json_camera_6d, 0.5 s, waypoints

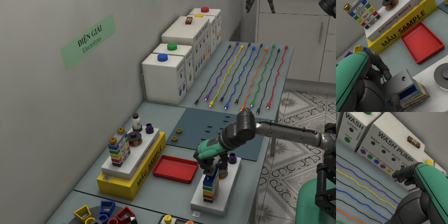R 437 -478 1703, 9 83 56, -93 -13 34, 96, tips 15 -12 123, 21 106 124, 4 106 125, -13 107 122, -28 104 102. L 134 174 1126, 9 82 56, 92 15 -36, 15, tips 18 -26 107, 18 -66 108, 6 -45 63, -10 -43 56, -22 -42 51. Base. Camera 929, -8 -83 -56
{"right": {"position": [0.437, -0.478, 1.703], "rotation": [-0.350, 0.548, -0.759, -0.933, -0.130, 0.336], "gripper": 0.096, "thumb": [0.015, -0.012, 0.123], "index": [0.021, 0.106, 0.124], "middle": [0.004, 0.106, 0.125], "ring": [-0.013, 0.107, 0.122], "little": [-0.028, 0.104, 0.102]}, "left": {"position": [0.134, 0.174, 1.126], "rotation": [0.378, -0.548, 0.746, 0.922, 0.148, -0.358], "gripper": 0.015, "thumb": [0.018, -0.026, 0.107], "index": [0.018, -0.066, 0.108], "middle": [0.006, -0.045, 0.063], "ring": [-0.010, -0.043, 0.056], "little": [-0.022, -0.042, 0.051]}, "base": [0.000, 0.000, 0.000]}

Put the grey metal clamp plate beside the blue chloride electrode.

{"right": {"position": [0.437, -0.479, 1.703], "rotation": [-0.350, 0.548, -0.759, -0.933, -0.130, 0.336], "gripper": 0.096, "thumb": [0.015, -0.012, 0.123], "index": [0.021, 0.106, 0.124], "middle": [0.004, 0.106, 0.125], "ring": [-0.013, 0.107, 0.122], "little": [-0.028, 0.104, 0.102]}, "left": {"position": [0.131, 0.180, 1.122], "rotation": [0.369, -0.545, 0.753, 0.926, 0.146, -0.349], "gripper": 0.000, "thumb": [0.018, -0.034, 0.103], "index": [0.019, -0.057, 0.104], "middle": [0.006, -0.045, 0.062], "ring": [-0.010, -0.044, 0.055], "little": [-0.021, -0.041, 0.052]}, "base": [0.000, 0.000, 0.000]}
